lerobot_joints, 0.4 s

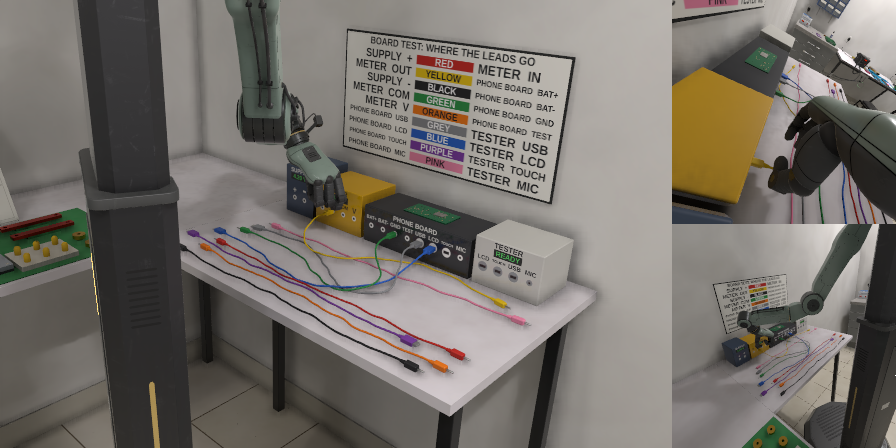R joints -67 24 63 -29 -109 141, 369 397 73, 14 7 -99, 26 -96 -3, 19, tips 22 29 128, 23 82 130, 8 53 89, -13 49 80. Torso joints 801. Base. Camera -195 -1003 643, 36 85 -38, 93 -38 3
{"j1.pos": -67.5, "j2.pos": 23.6, "j3.pos": 63.0, "j4.pos": -28.8, "j5.pos": -109.4, "j6.pos": 141.2, "grip.pos": 17, "thumb_x.pos": 22.4, "thumb_y.pos": 29.3, "thumb_z.pos": 128.4, "index_x.pos": 23.0, "index_y.pos": 82.2, "index_z.pos": 130.3, "middle_x.pos": 8.1, "middle_y.pos": 52.8, "middle_z.pos": 89.3, "ring_x.pos": -13.3, "ring_y.pos": 48.6, "ring_z.pos": 79.6, "t1.pos": 800.6, "forward.pos": 0.0, "left.pos": 0.0, "turn_left.pos": 0.0}

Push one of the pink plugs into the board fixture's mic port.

{"j1.pos": -59.3, "j2.pos": 13.0, "j3.pos": 81.8, "j4.pos": -29.6, "j5.pos": -112.6, "j6.pos": 138.0, "grip.pos": 16, "thumb_x.pos": 22.4, "thumb_y.pos": 30.2, "thumb_z.pos": 128.6, "index_x.pos": 22.9, "index_y.pos": 82.3, "index_z.pos": 130.2, "middle_x.pos": 8.2, "middle_y.pos": 52.8, "middle_z.pos": 88.9, "ring_x.pos": -13.3, "ring_y.pos": 48.6, "ring_z.pos": 79.7, "t1.pos": 800.7, "forward.pos": 0.2, "left.pos": 0.0, "turn_left.pos": 0.0}
